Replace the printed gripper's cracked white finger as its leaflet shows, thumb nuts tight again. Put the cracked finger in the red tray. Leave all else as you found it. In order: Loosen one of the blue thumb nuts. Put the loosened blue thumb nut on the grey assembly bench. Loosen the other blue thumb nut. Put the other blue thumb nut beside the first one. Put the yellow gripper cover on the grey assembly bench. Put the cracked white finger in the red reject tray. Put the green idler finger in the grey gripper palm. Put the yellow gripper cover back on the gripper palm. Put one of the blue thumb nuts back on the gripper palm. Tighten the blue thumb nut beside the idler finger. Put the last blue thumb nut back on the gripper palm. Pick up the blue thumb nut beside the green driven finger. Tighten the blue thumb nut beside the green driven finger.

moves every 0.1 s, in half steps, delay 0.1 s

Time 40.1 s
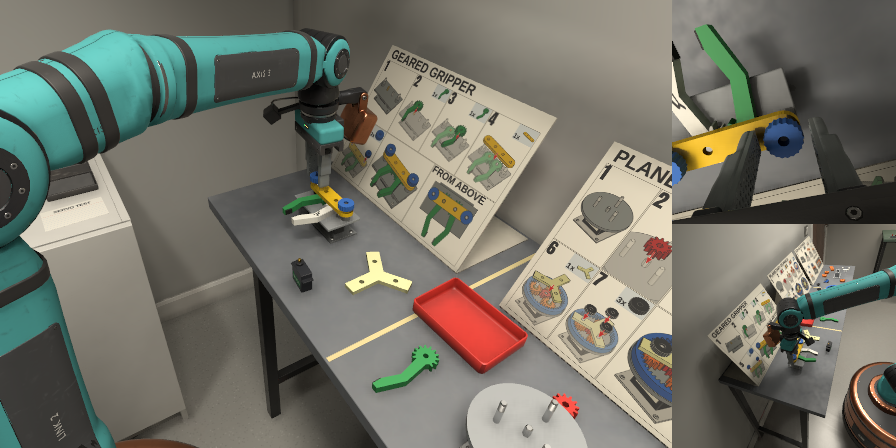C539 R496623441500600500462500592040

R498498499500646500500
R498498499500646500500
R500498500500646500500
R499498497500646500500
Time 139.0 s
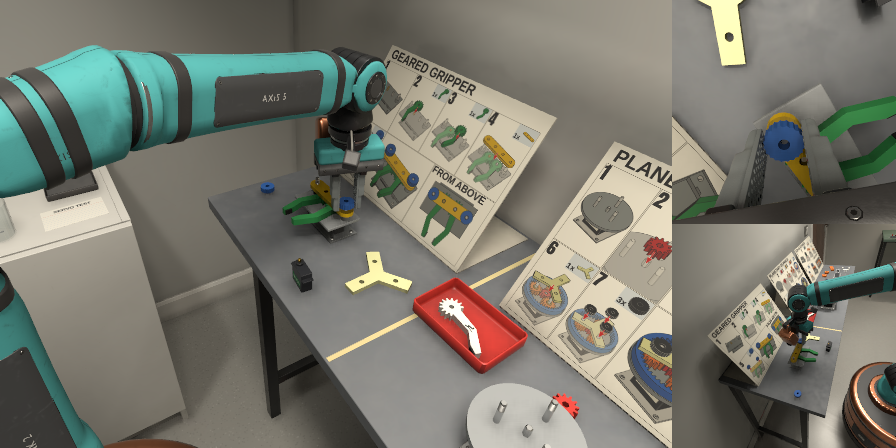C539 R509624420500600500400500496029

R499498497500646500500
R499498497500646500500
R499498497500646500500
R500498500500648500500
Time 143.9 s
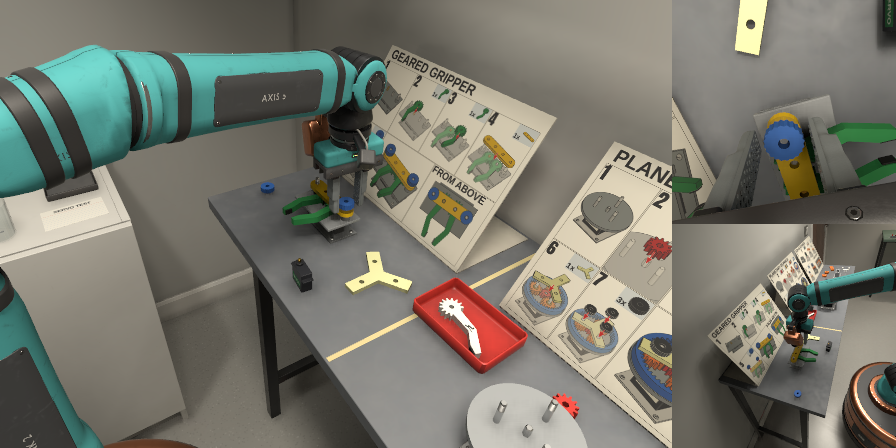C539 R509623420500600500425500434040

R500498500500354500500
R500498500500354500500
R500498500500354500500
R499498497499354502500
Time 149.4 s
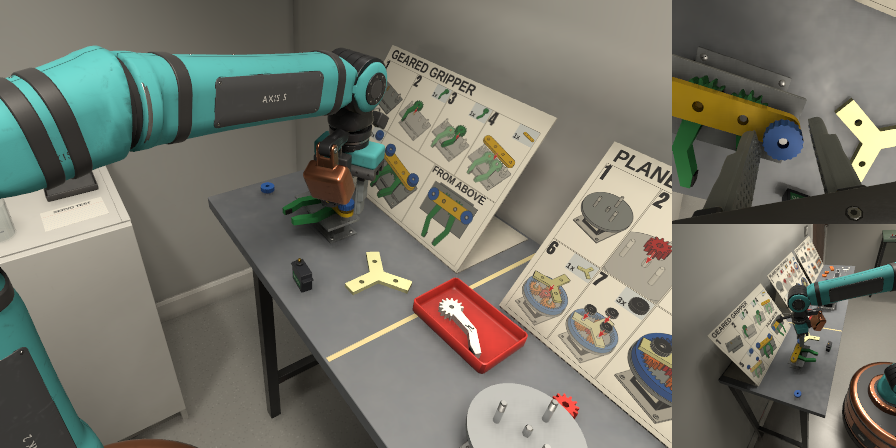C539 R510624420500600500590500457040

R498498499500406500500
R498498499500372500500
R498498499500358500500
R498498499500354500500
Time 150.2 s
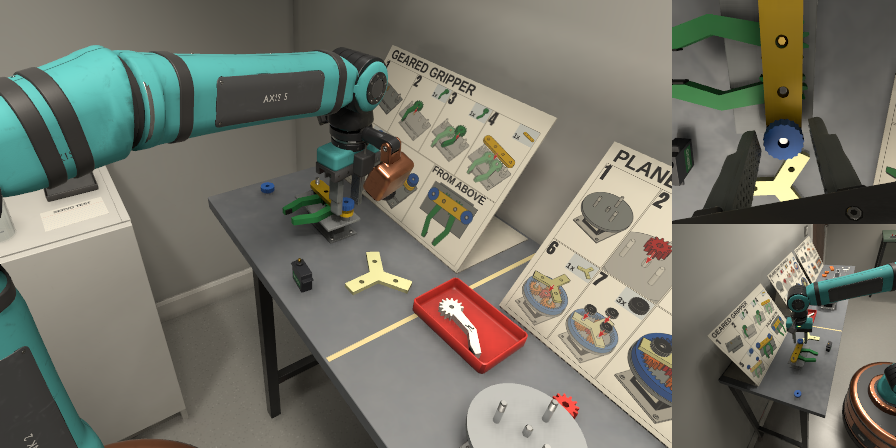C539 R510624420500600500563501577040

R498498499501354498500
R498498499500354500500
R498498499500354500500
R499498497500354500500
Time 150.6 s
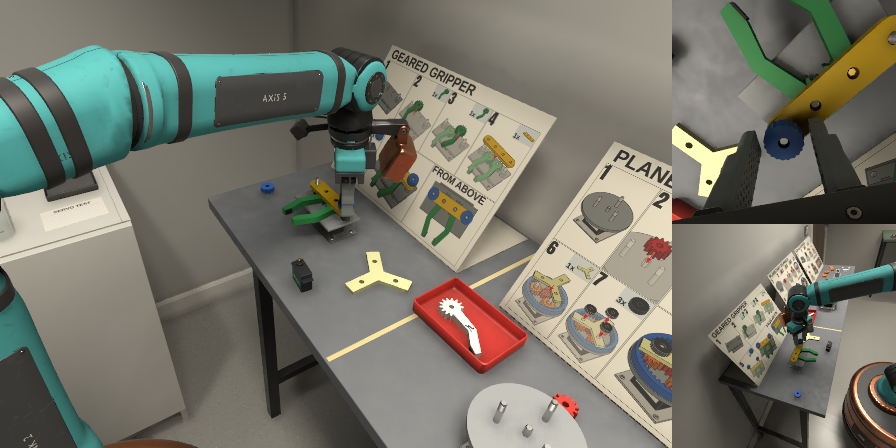C539 R510624420500600500487500599040

R499498497502354501500
R499498497502354501500
R498498499502354501500
R498498499500354500500
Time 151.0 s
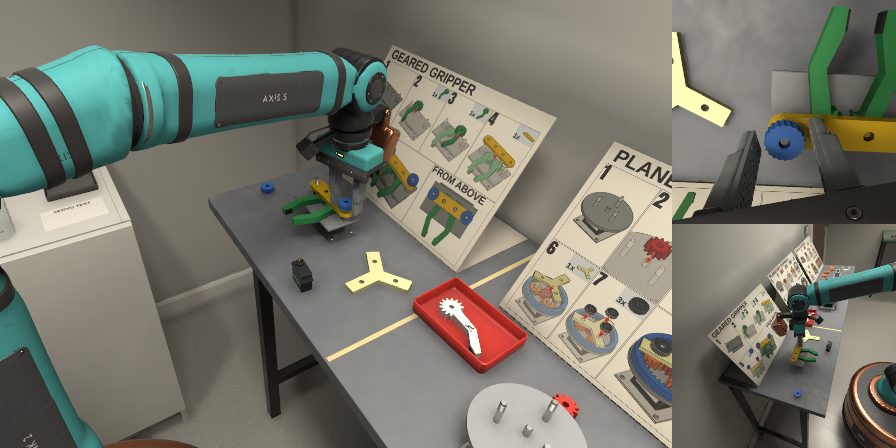C539 R510624420500600500413500549040

R498498499500354500500
R499498497500354500500
R501498498500354500500
R499498497500354500500
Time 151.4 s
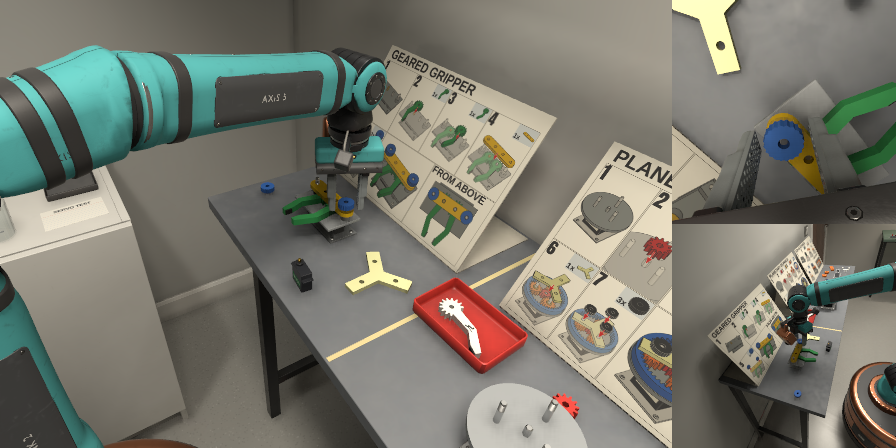C539 R510624420500600500405500469040

R498496499500354500500
R498498499500354500500
R498498499500354500500
R500498500500354500500
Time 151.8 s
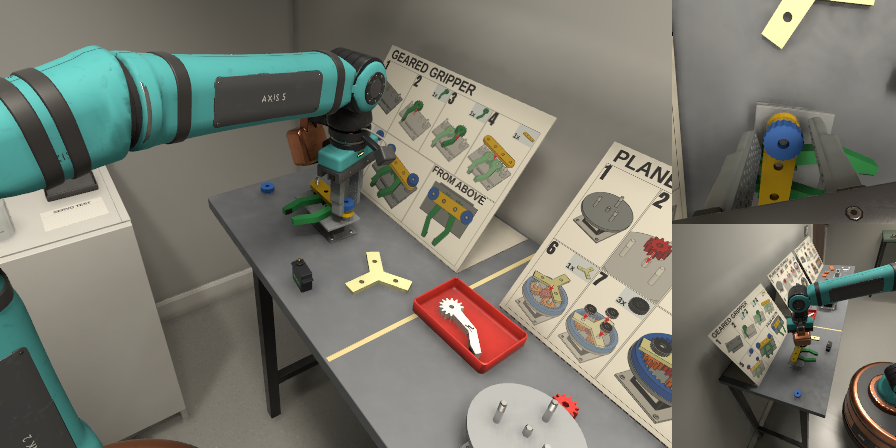C539 R509624420500600500449500414040

R500498500500354500500
R500496500500354500500
R499498497500364500500
R499498497500404500500
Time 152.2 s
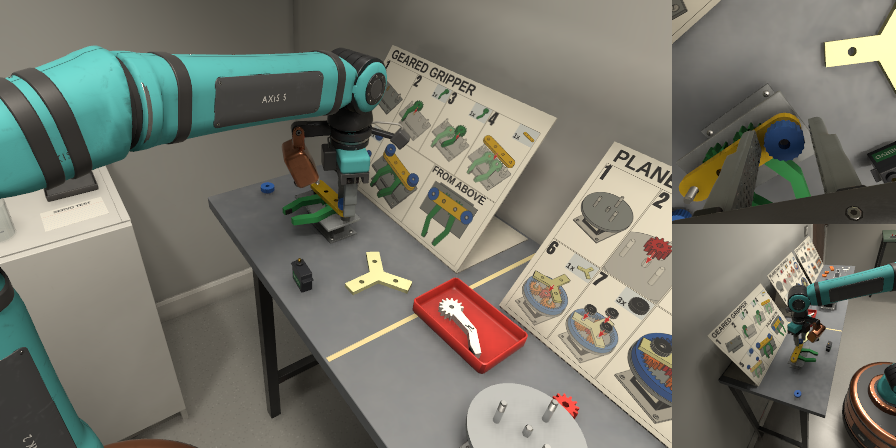C539 R510624420500600500537500407040

R499498497500448500500
R498498499
hold
hold
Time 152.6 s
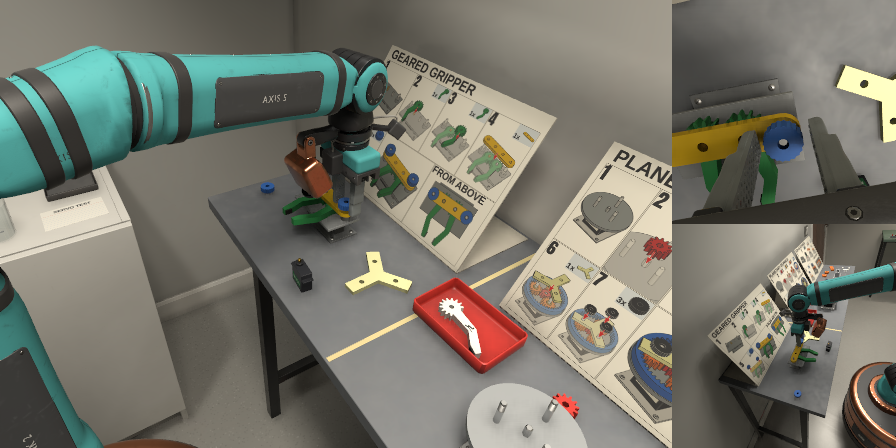C539 R510624420500600501557500418040

R498498499500500500484
hold
hold
hold
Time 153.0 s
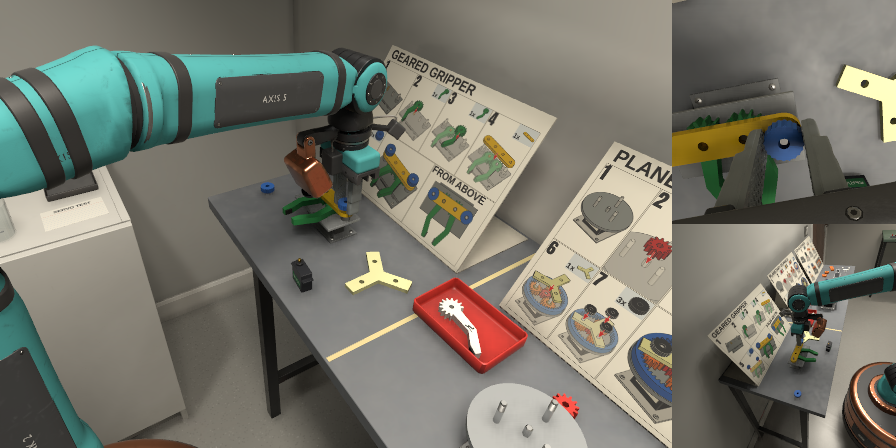C539 R510624420500600500557500418029

hold
R499498497500528500494
R499498497500572500500
R499498497500614500500
R498498499500636500500
R498498499500644500500
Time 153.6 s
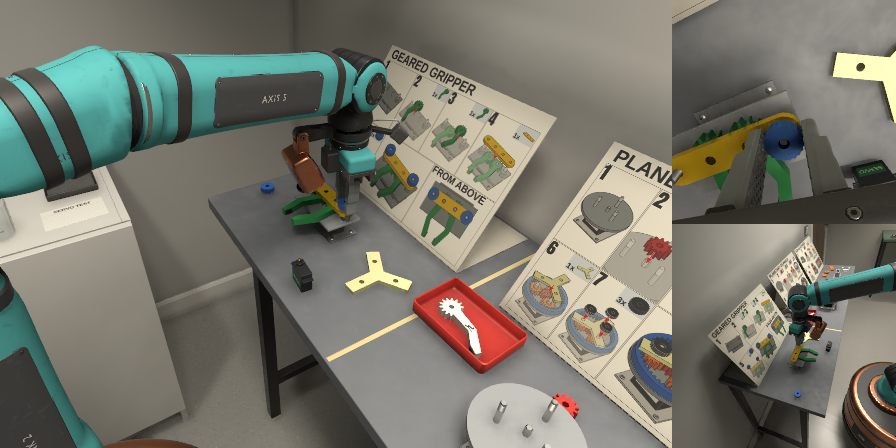C539 R510624420500600500530500405029

R498498499500646500500
R498498499499646502500
R498498499499646502500
R498498499500646500500
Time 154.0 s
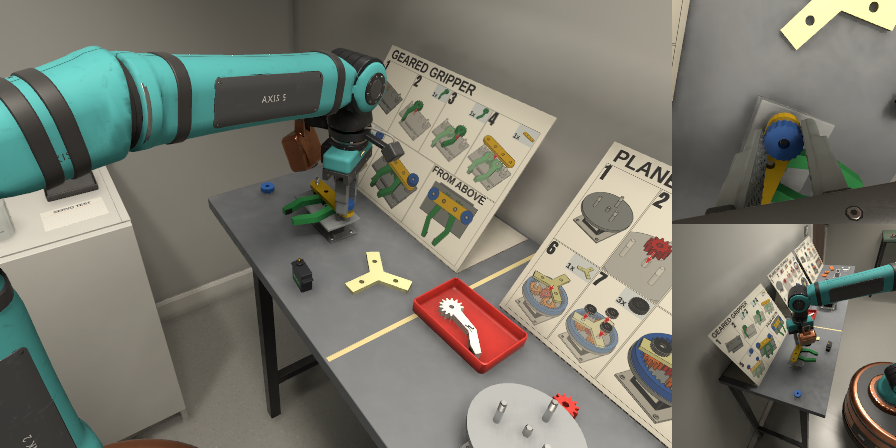C539 R510624420500600500451500413029

R498498499500646500500
R498498499500646500500
R498498499500646500500
R498498499500646500500
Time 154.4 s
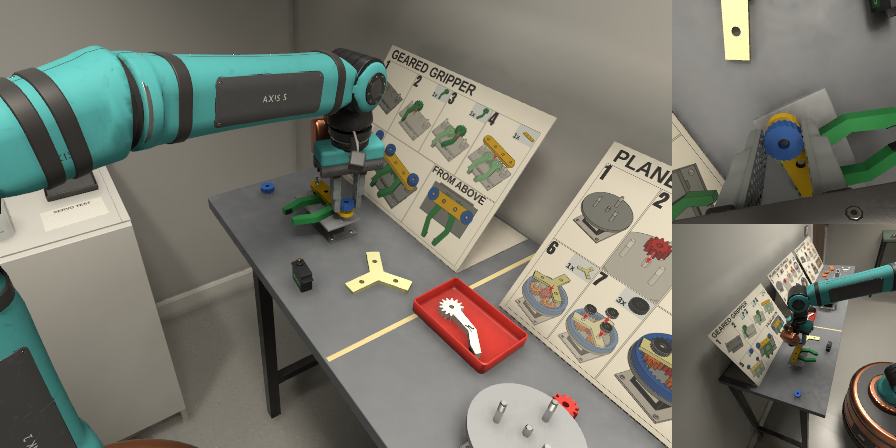C539 R509624420500600500403500476029

R498498499500646500500
R498498499500646500500
R498498499500646500500
R498498499500648500500
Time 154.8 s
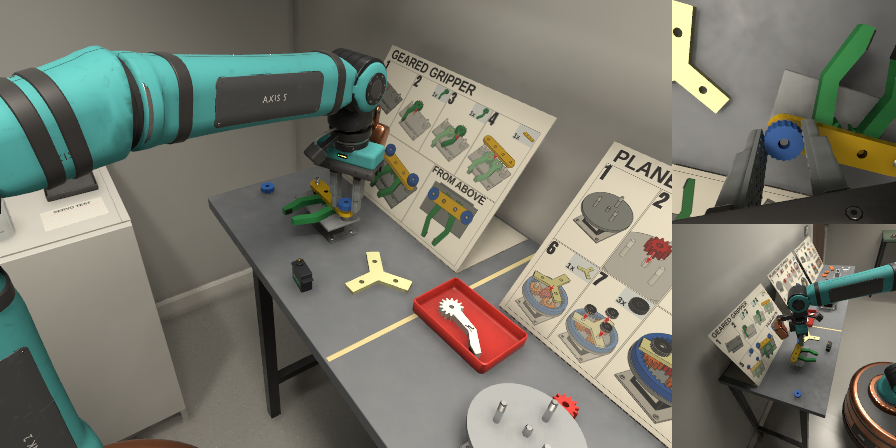C539 R509624420500600500422500563029

R498498499500648500500
R499498497500646500500
R499498497500646500500
R499498497500646500500
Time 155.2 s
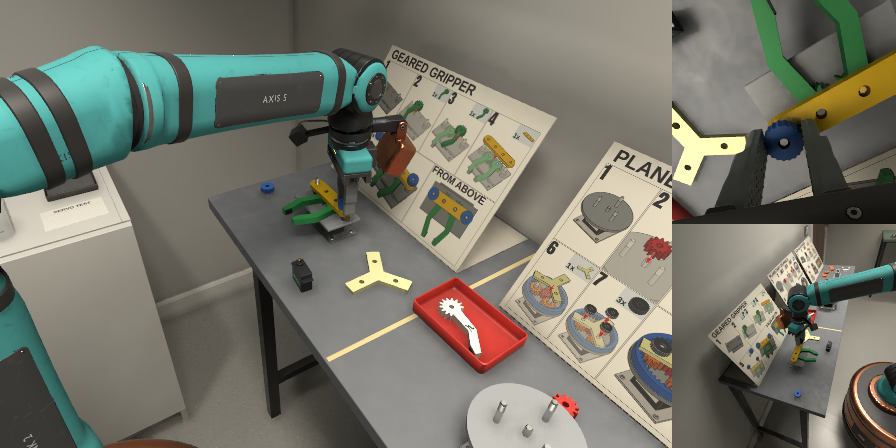C539 R509624420500600500494500600029

R499498497500646500500
R498498499500646500500
R498498499500646500500
R498498499500646500500
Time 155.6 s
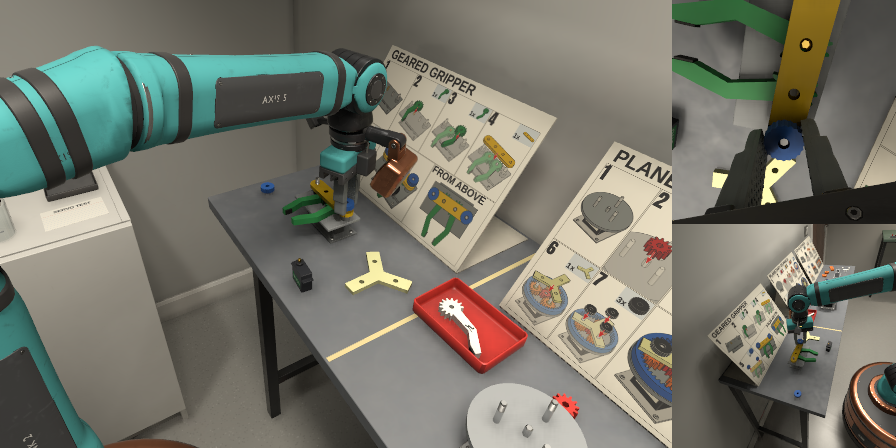C539 R509624420500600500569500573029

R499498497500646500500
R499498497500646500500
R499498497500646500500
R499498497500618500500
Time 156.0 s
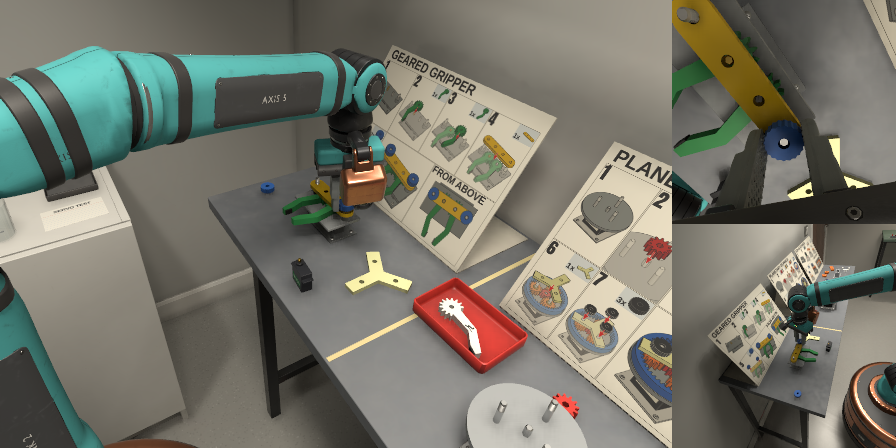C539 R509624420500600500600500509029

R499498497500574500500
hold
hold
hold
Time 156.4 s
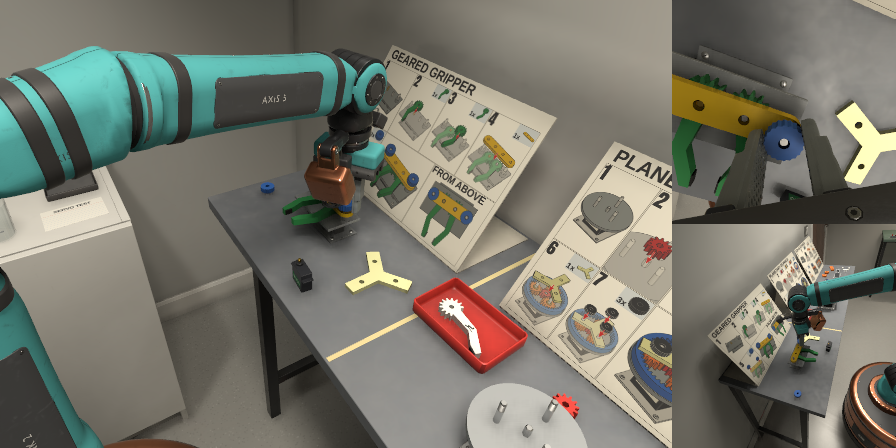C539 R509624420500600500591500458029

hold
R499498497500500500511
hold
hold
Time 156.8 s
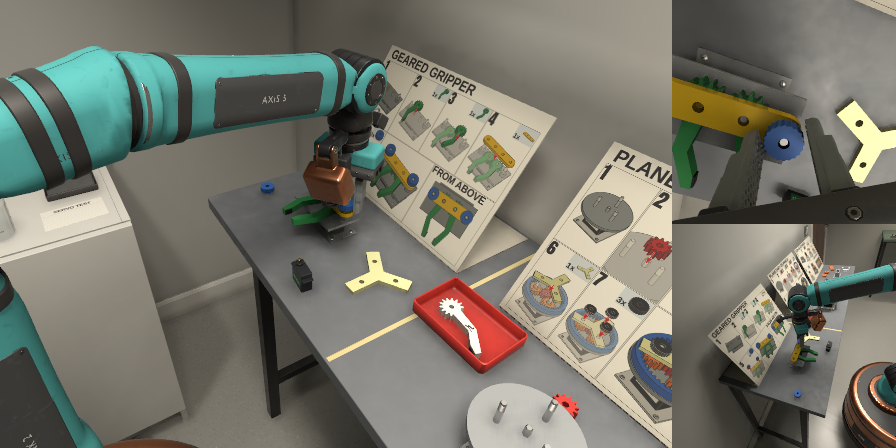C539 R510624420500600500590500457040

hold
R498498499500490500500
R498496499500452500500
R498496499500410500500
R498498499500378500500
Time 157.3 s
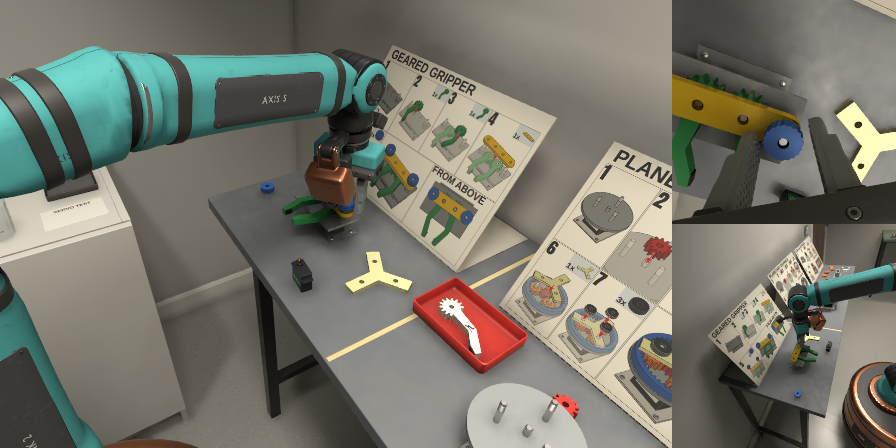C539 R510624420500600500595500469040

R498498499500364500500
R498498499500360500500
R498498499500360500500
R498498499501360498500
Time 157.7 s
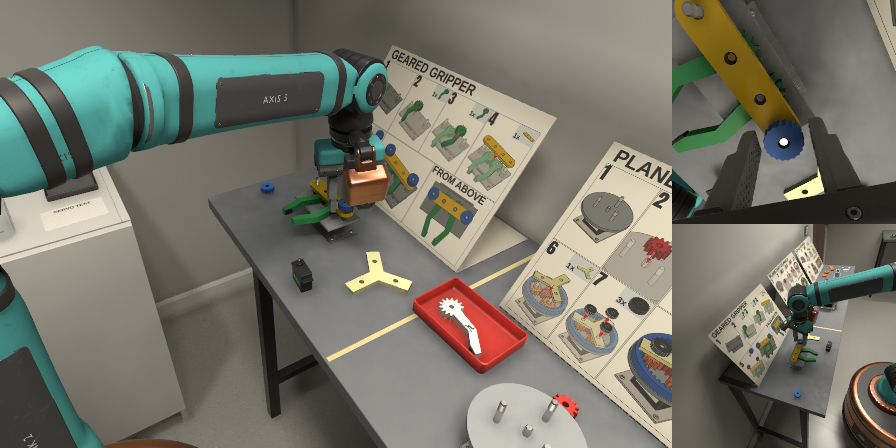C539 R509624420499600500594500533040

R499498497501360498500
R499498497501360498500
R499496497500360500500
R498498499500360500500
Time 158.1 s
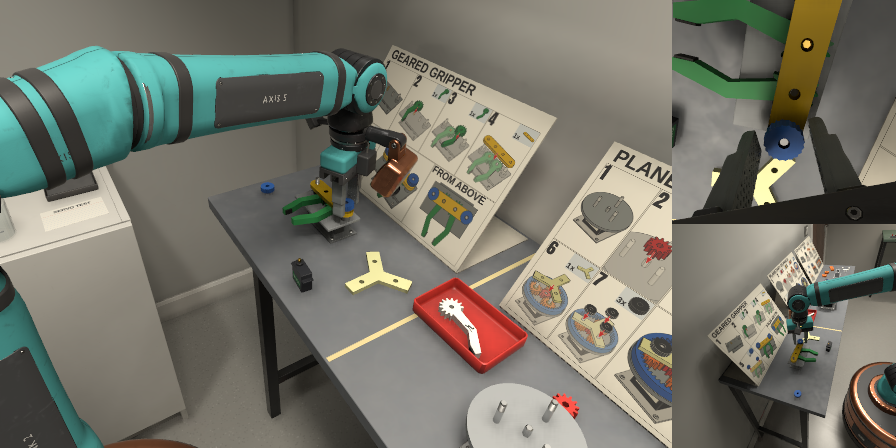C539 R509624420500600500543500590040

R498498499500360500500
R498498499500360500500
R498498499500360500500
R499498497502360501500
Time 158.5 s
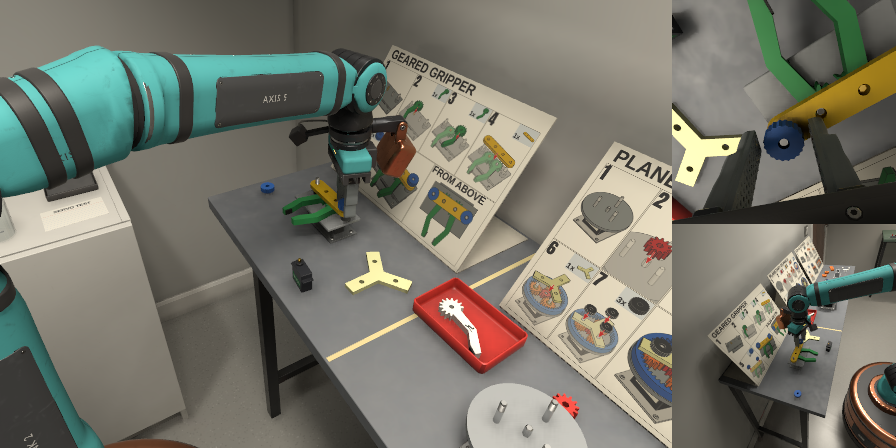C539 R509624420500600500466500594040

R499498497502360501500
R499496497502360501500
R498496499500360500500
R498498499500360500500
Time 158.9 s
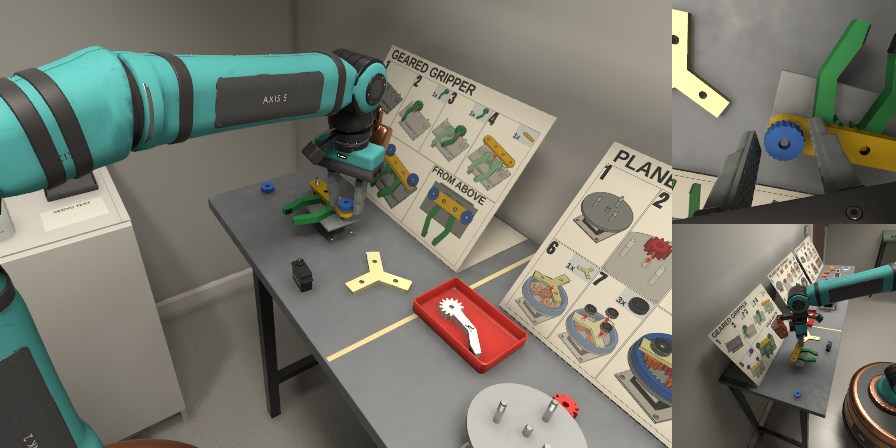C539 R509624420500600500410500543040

R498498499500370500500
R501498498502408501500
R501498498502450501500
hold
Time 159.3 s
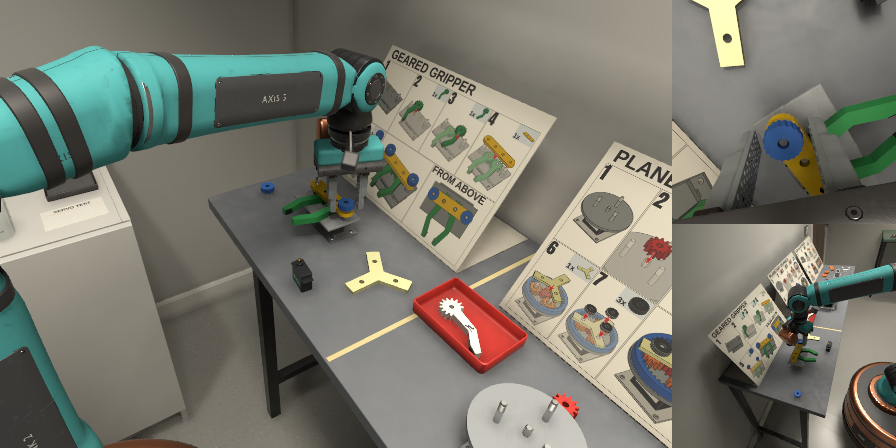C539 R509624420500600500405500468040

R498498499
hold
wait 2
R498498499500500500479
hold
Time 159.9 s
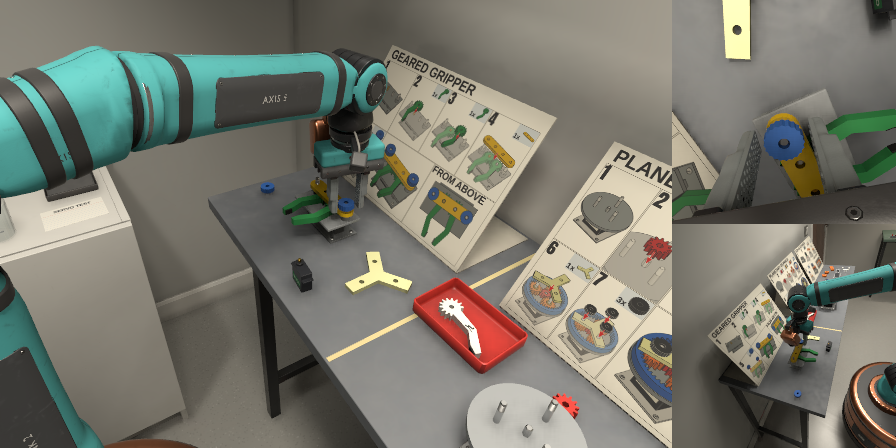C539 R509624420500600500407500465040

hold
hold
R499498497500510500500
R499498497500546500500
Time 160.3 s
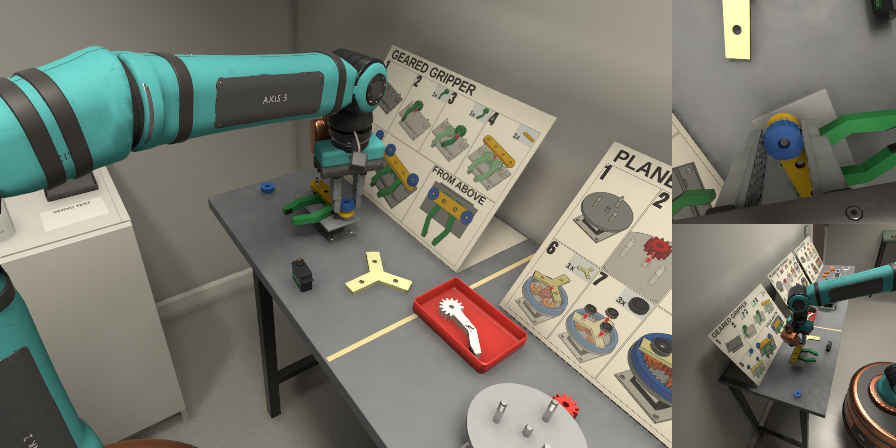C539 R509624420500600500407500464029

R499498497500588500500
R499498497500618500500
R499498497500632500500
R499498497500634500500
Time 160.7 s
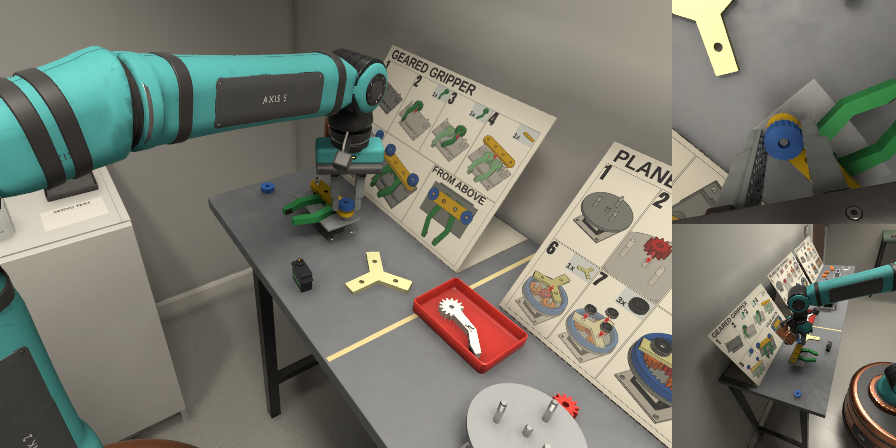C539 R509624420500600500401500510029

R498498499500636500500
R498498499500636500500
R498498499500636500500
R499498497500636500500
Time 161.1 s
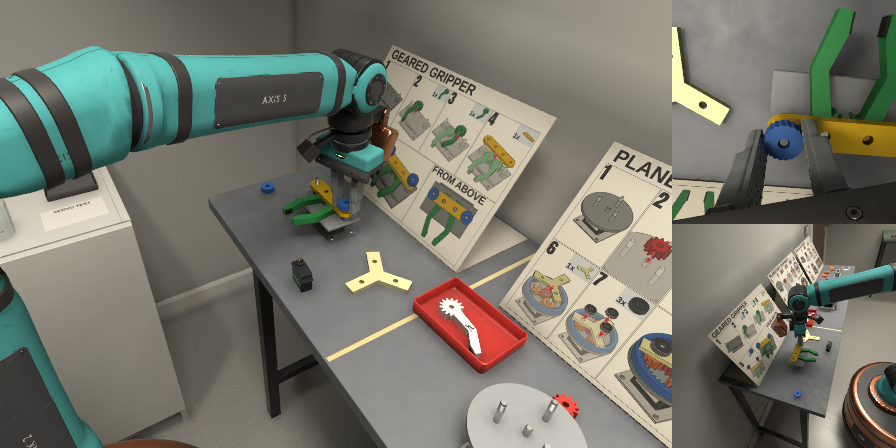C539 R509624420500600500428500570029

R499498497500636500500
R499498497499638502500
R498498499499638502500
R498498499499638502500
